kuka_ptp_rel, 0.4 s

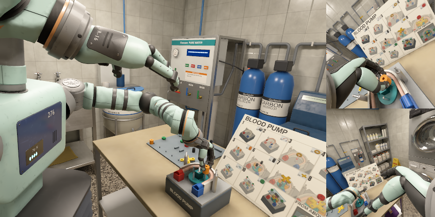R joints 74 91 -12 133 -108 83 -91, 374 -157 475, 22 80 -56, 96 -29 -4, 81, tips 13 -10 103, 18 89 104, 3 90 105. L joints 80 38 -65 95 92 -130 161, 564 104 150, 11 -9 -99, -70 -71 -2, 14, tips 14 -25 104, 21 -52 105, 5 -52 105. Torso joints 266. Base. Camera 402 -474 516, 1 96 -28, 100 0 5

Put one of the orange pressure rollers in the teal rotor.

L: PTP_REL {A1 0.33, A2 -0.73, A3 -1.11, A4 -1.01, A5 0.17, A6 -1.07, A7 0.01}
L: GRIP(0.1)
